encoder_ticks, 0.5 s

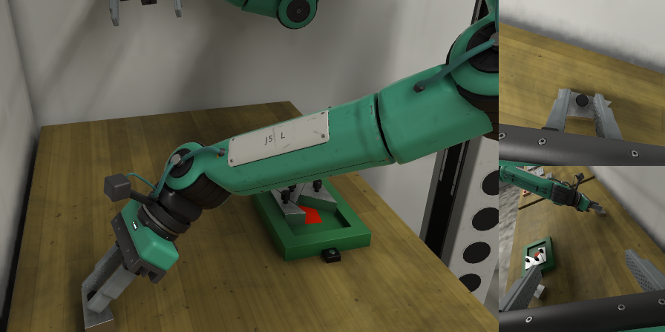R joints 29 2 -10 86 70 -97 121, 609 -16 303, -9 87 -48, 99 4 -12, 110. L joints 25 49 -56 79 1 -41 -99, 646 471 49, 68 26 -68, 36 -93 0, 30. Torso joints 930. Camera 482 982 522, -7 -87 -49, -100 7 1
2383,2076,1929,3023,2841,944,3430,110,2333,2604,1413,2943,2060,1580,921,30,930

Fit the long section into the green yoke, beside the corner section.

2383,2076,1929,3023,2841,944,3430,110,2335,2595,1411,2923,2057,1593,921,30,930
